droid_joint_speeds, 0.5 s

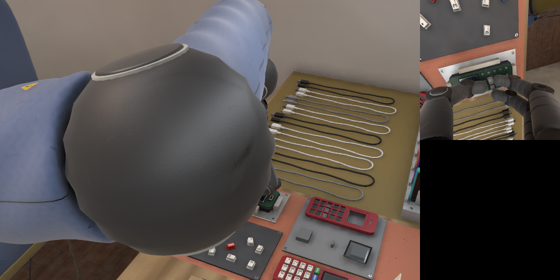R joints 110 6 -94 116 -64 17 46, 497 255 24, -10 24 -96, -93 33 18, 7, tips 0 -16 159, 15 15 160, -15 13 160. Torso joints 484. Camera 709 -463 573, -31 80 -52, 93 37 1

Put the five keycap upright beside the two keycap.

[0.03, 0.02, 0.01, 0.01, -0.03, 0.05, -0.04, 0.95, 0.000, 0.000, 0.000, 0.000, 0.000, 0.000, 0.000, 0.000, 0.000, 0.000]
